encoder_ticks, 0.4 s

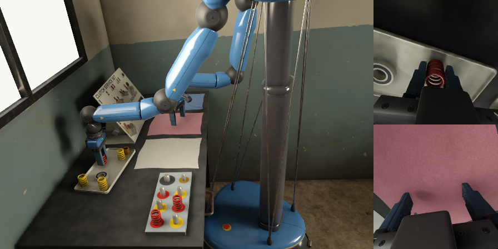R joints -36 4 97 0 -101 36, 390 10 830, 0 0 -100, 0 -100 0, 94. L joints 27 27 63 0 -91 -5, 542 450 827, 0 0 -100, 37 -93 0, 35. Torso joints 725. Base. Camera -333 1206 1545, 43 -77 -48, -89 -44 -9
1638,2097,3148,2048,899,2458,94,2354,2360,2766,2047,1017,1988,35,725,0,0,2048

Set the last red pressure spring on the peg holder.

1638,2097,3148,2048,899,2458,94,2355,2360,2775,2047,1008,1988,26,725,0,0,2048
